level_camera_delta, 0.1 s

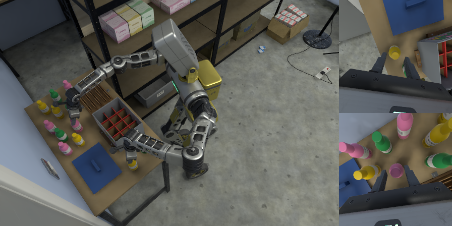R -581 1174 687, -34 93 -16, -44 0 90, 48. L -223 1136 446, -20 98 -4, -20 0 98, 48. Base. Camera 1295, -1 85 53, 100 2 0

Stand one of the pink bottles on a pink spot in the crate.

R501500500500500500473 B500500500
